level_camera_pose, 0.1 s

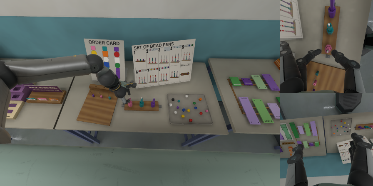R 512 227 252, 0 100 0, -100 0 4, 126, tips 0 -75 145, 23 74 147, 0 74 147, -23 74 147. L -68 638 360, 33 94 11, -1 12 -99, 27, tips 0 23 145, 23 -100 132, 0 -22 147, -23 -102 130. Base. Head 2 59. Camera 763, 0 86 52, 100 0 0
R628557313500600500400500504126t500500500i500500500m500500500r500500500 L483660340533594511499512401027t500500500i500500500m500500500r500500500 B500500500 E500500

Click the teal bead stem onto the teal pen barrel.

L483658340533594511499512401028t500501500i500496496
